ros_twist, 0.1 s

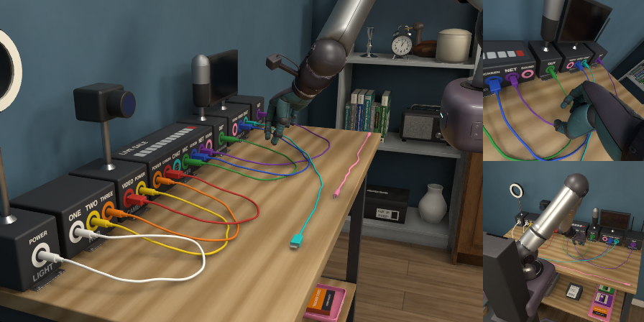R 516 -86 875, 23 18 -96, 62 -79 0, 13, tips 15 27 124, 15 67 125, 7 43 74, -10 40 66, -22 39 59. Base. Camera 184 998 1196, 33 -89 -32, -94 -35 0

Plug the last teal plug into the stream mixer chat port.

twist: {linear: {x: -0.118, y: 0.253, z: -0.004}, angular: {x: 0.06, y: 0.03, z: 0.69}}
gripper: {position: 0.013}
thumb: {thumb_x: 0.000, thumb_y: 0.000, thumb_z: 0.000}
index: {index_x: 0.000, index_y: 0.000, index_z: 0.000}
middle: {middle_x: 0.000, middle_y: 0.000, middle_z: 0.000}
ring: {ring_x: 0.000, ring_y: 0.000, ring_z: 0.000}
little: {little_x: 0.000, little_y: 0.000, little_z: 0.000}
cmd_vel: {linear: {x: 0.000, y: 0.000}, angular: {z: 0.00}}
